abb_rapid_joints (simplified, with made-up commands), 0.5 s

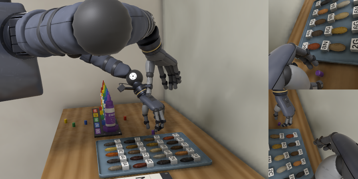R joints 91 94 -87 136 -105 60 -150, 406 -315 237, 0 0 -100, 96 30 0, 96, tips 15 -12 123, 21 106 124, 4 106 125, -13 107 122, -28 104 102. L joints 83 3 -116 63 121 -30 -38, 554 -110 33, 0 0 -100, -17 99 0, 33, tips 15 -22 125, 24 -70 126, 6 -71 126, -10 -40 66, -21 -39 59. Torso joints 765. Base. Camera -173 -949 395, 60 78 -18, 79 -61 -5
T_ROB_R: MoveAbsJ [91.1,93.6,-87.2,136.3,-104.8,59.7,-150.1], v10, fine, tool0;
T_ROB_R: g_MoveTo 96.0;
T_ROB_R: Set_thumb [15.0,-12.1,123.1];
T_ROB_R: Set_index [21.1,105.7,124.2];
T_ROB_R: Set_middle [4.0,106.3,125.3];
T_ROB_R: Set_ring [-12.5,106.7,121.6];
T_ROB_R: Set_little [-28.2,104.4,102.2];
T_ROB_L: MoveAbsJ [83.0,3.3,-116.3,63.2,120.8,-30.3,-38.2], v10, fine, tool0;
T_ROB_L: g_MoveTo 32.9;
T_ROB_L: Set_thumb [14.8,-22.4,124.8];
T_ROB_L: Set_index [23.6,-69.6,125.7];
T_ROB_L: Set_middle [6.3,-70.9,125.5];
T_ROB_L: Set_ring [-9.8,-40.2,65.6];
T_ROB_L: Set_little [-21.1,-39.2,59.3];
Set_torso [764.6];
Set_base [0.0,0.0,0.0];

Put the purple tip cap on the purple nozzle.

T_ROB_L: MoveAbsJ [80.8,2.8,-115.8,61.3,120.2,-30.0,-39.5], v40, fine, tool0;
T_ROB_L: g_MoveTo 12.1;
T_ROB_L: Set_thumb [14.9,-33.1,124.8];
T_ROB_L: Set_index [23.6,-57.8,125.8];
T_ROB_L: Set_middle [6.2,-59.6,125.6];
T_ROB_L: Set_ring [-9.8,-40.2,65.8];
T_ROB_L: Set_little [-20.9,-39.7,58.6];
